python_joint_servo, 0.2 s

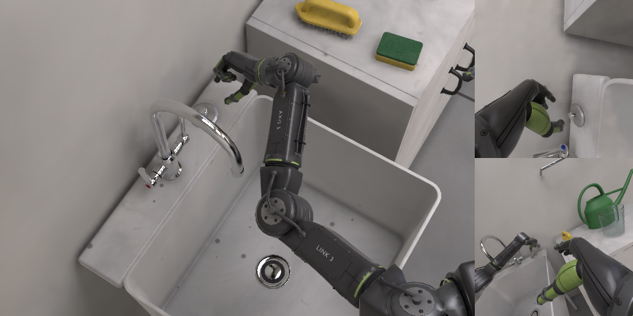R joints 31 21 -4 125 -109 74 -127, 436 -58 1080, -10 92 -39, 97 18 17, 96, tips 15 -12 123, 21 106 124, 4 106 125, -13 107 122, -28 104 102. L joints 70 33 -53 63 11 -83 15, 667 425 947, -9 66 -75, -98 -18 -4, 27, tips 15 -18 124, 15 -76 126, 6 -44 74, -10 -40 66, -21 -39 60. Torso joints 369. Camera -192 525 2373, 43 -6 -90, -22 -98 -4
right.servo_j([0.536, 0.374, -0.076, 2.185, -1.902, 1.298, -2.212])
right.gripper.move(0.096)
right.move_thumb(0.015, -0.012, 0.123)
right.move_index(0.021, 0.106, 0.124)
right.move_middle(0.004, 0.106, 0.125)
right.move_ring(-0.013, 0.107, 0.122)
right.move_little(-0.028, 0.104, 0.102)
left.servo_j([1.216, 0.571, -0.931, 1.099, 0.192, -1.454, 0.259])
left.gripper.move(0.027)
left.move_thumb(0.015, -0.018, 0.124)
left.move_index(0.015, -0.076, 0.126)
left.move_middle(0.006, -0.044, 0.074)
left.move_ring(-0.010, -0.040, 0.066)
left.move_little(-0.021, -0.039, 0.060)
torso.move(0.369)

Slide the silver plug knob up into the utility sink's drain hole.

left.servo_j([1.244, 0.537, -0.951, 1.013, 0.181, -1.433, 0.218])
left.move_index(0.016, -0.076, 0.125)
left.move_middle(0.006, -0.044, 0.075)
left.move_ring(-0.010, -0.041, 0.066)
